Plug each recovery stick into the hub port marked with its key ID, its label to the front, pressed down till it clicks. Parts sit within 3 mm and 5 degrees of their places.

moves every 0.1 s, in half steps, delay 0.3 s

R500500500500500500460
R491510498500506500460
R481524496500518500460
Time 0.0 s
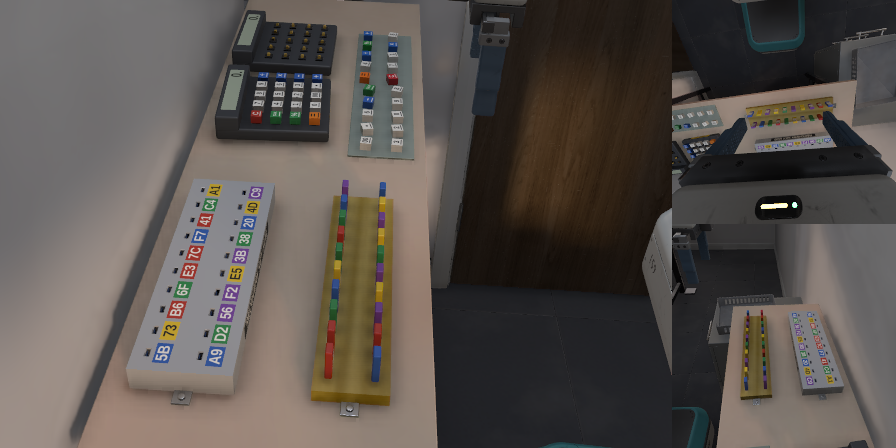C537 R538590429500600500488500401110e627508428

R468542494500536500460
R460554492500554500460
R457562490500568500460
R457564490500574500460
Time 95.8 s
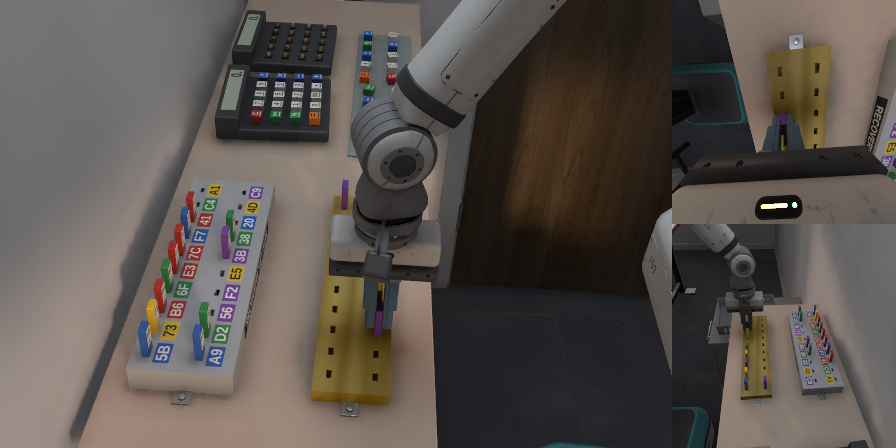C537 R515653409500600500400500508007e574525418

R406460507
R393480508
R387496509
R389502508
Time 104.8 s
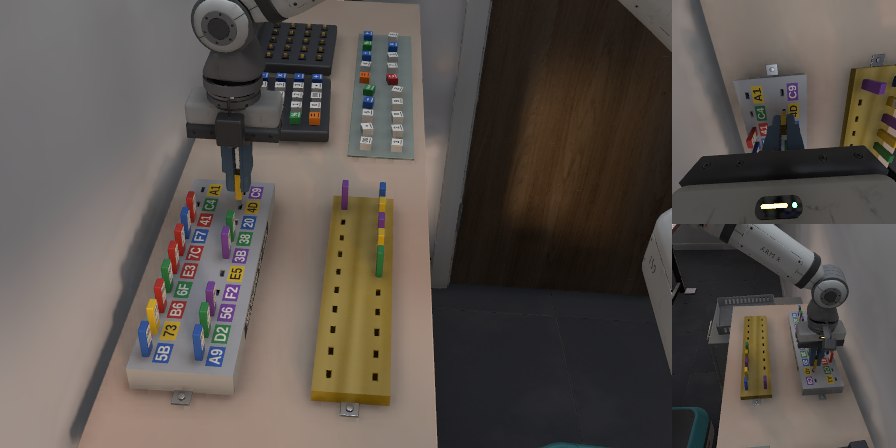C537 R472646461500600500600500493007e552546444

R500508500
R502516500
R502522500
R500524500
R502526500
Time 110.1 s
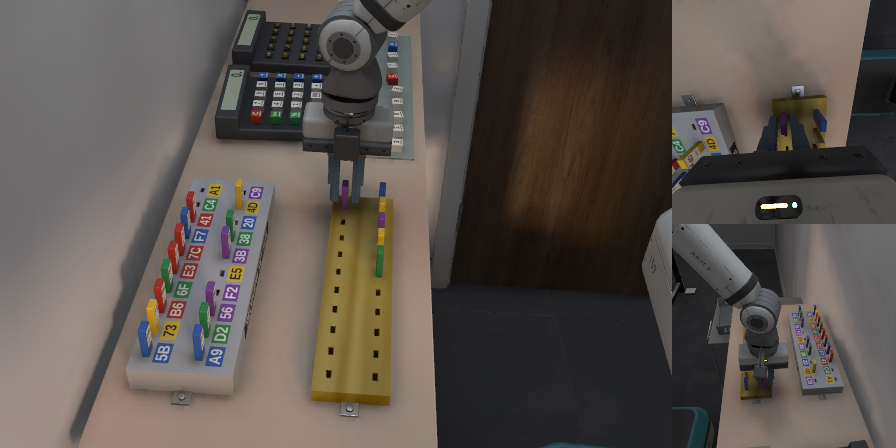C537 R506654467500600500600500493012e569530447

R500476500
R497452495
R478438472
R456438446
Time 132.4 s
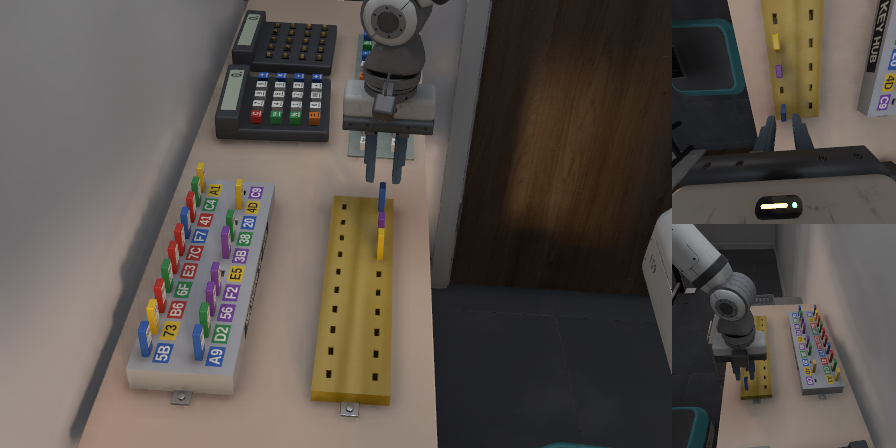C537 R518646466500600500400500507023e580522445

hold
hold
R500498500500500500477
hold
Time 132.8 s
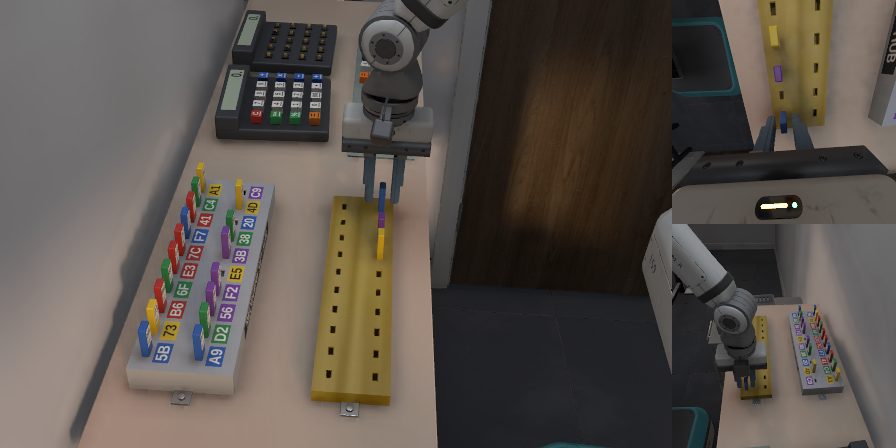C537 R518653466500600500400500507023e576525446

hold
hold
hold
hold
hold
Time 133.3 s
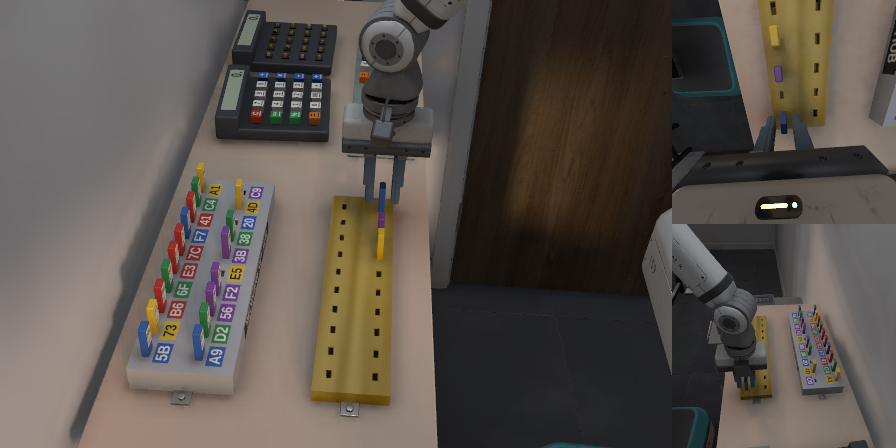C537 R518653466500600500400500507023e576525446

hold
R500496500
R500480500
R496460499
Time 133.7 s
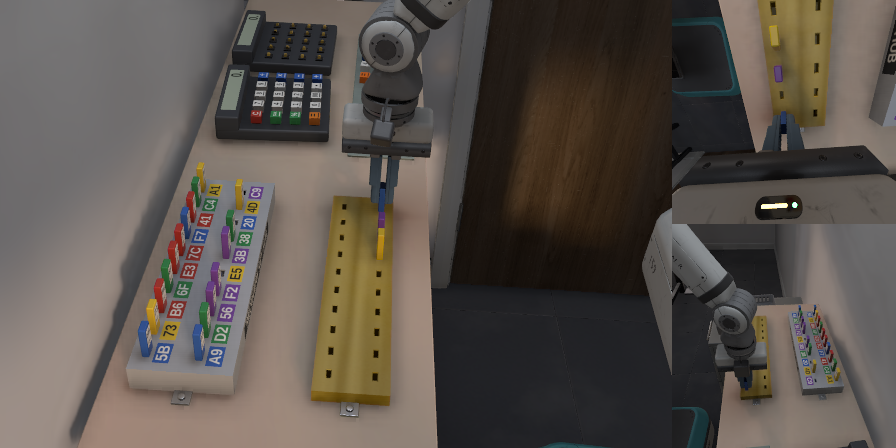C537 R518653466500600500400500507007e576525446

R476442493
R450438486
R424454479
R409476476
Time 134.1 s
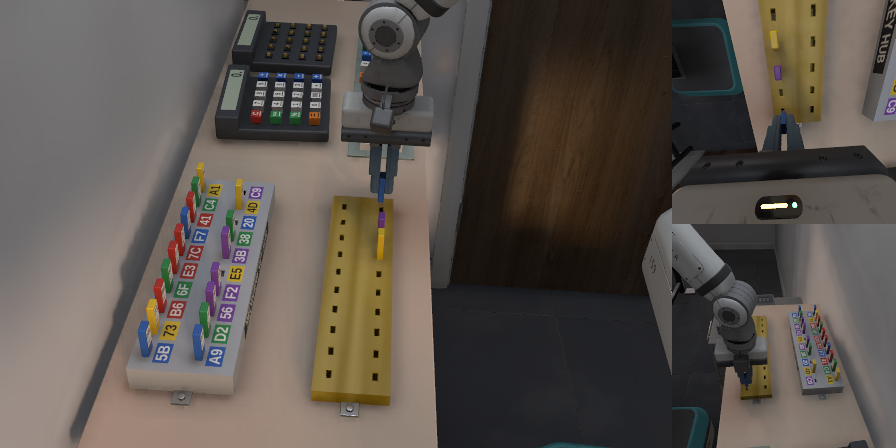C537 R518648466500600500400500507007e578524445

R403492473
R403498473
R403500473
R405502475
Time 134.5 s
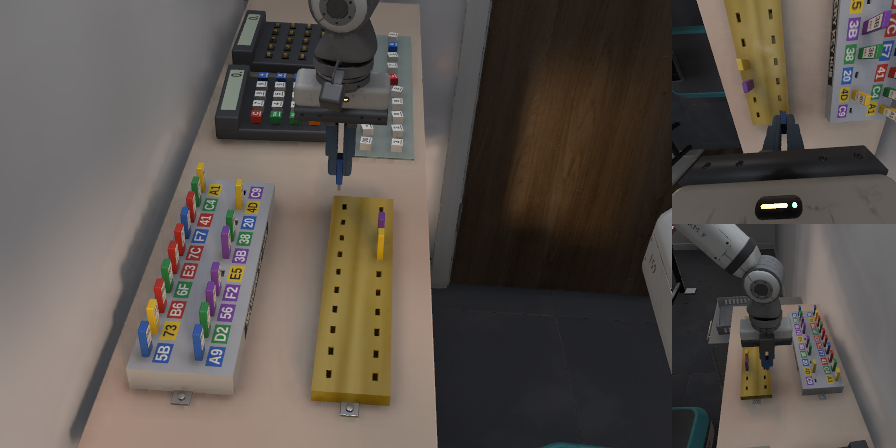C537 R501639461501600500400500507007e575525443

R416506477
R429510480
R448518486
R465524491
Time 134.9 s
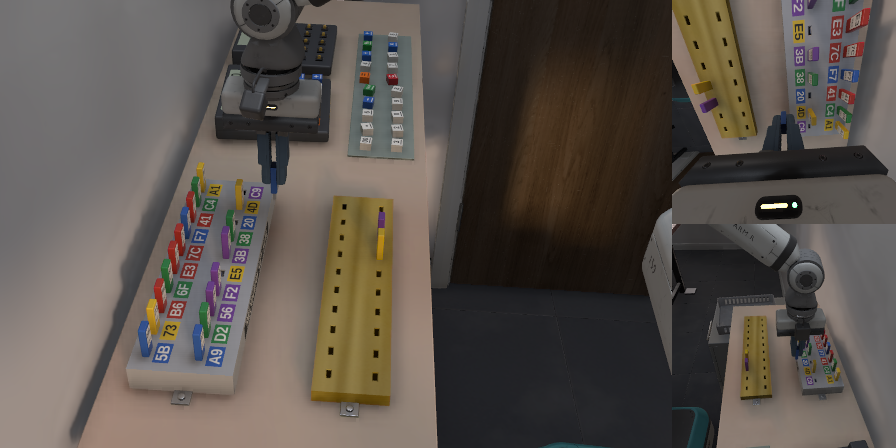C537 R481639456501600500400501507007e562535441

R483524495
R496518499
hold
R502502500
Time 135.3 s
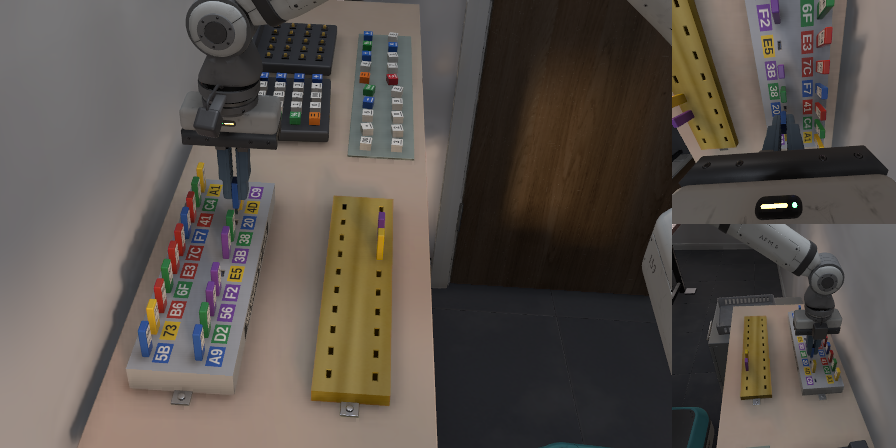C537 R471643453500600500400500507007e553544440

hold
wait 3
R500508502
R500514502
R500520500
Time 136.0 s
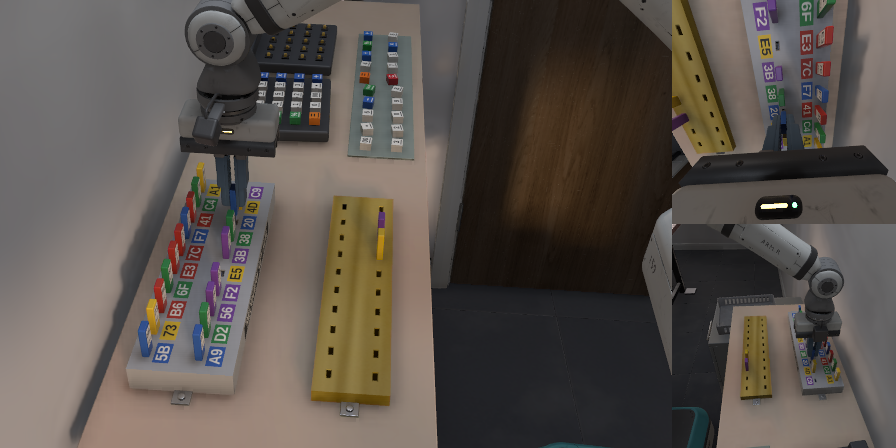C537 R471645453500600500400500507007e552545440

R500522500
R500526500
R500528500
R500522500
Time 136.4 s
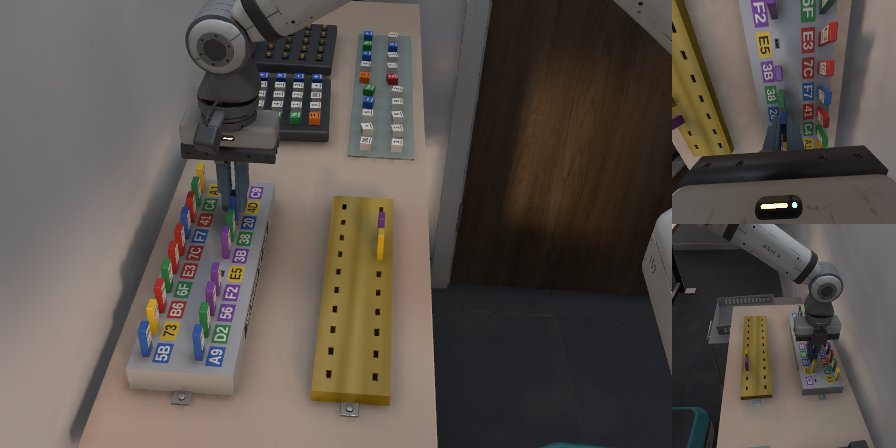C537 R471648453500600500400500507007e551546440

R500520500
R500510500
R500500500
R500496500
